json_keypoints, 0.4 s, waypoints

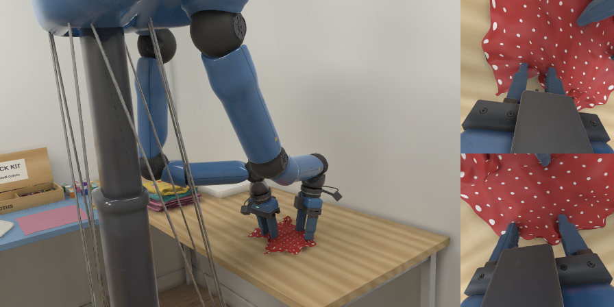R 457 46 820, -20 5 -98, 24 97 1, 68. L 364 110 820, 20 5 -98, 23 -97 0, 32. Base. Camera -304 -1041 1368, 42 88 -20, 89 -44 -7
{"right": {"points": [481.0, 39.5, 937.0, 446.9, 3.4, 819.3, 467.8, 88.4, 819.8]}, "left": {"points": [339.7, 103.8, 936.9, 369.5, 84.6, 819.4, 357.6, 135.0, 819.6]}, "base": [0.0, 0.0, 0.000]}

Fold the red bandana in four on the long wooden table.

{"right": {"points": [481.7, 39.8, 928.9, 446.5, 3.5, 811.6, 468.2, 88.3, 811.5]}, "left": {"points": [339.7, 103.8, 933.0, 369.5, 84.6, 815.4, 357.6, 135.0, 815.6]}, "base": [0.1, -0.2, -0.001]}
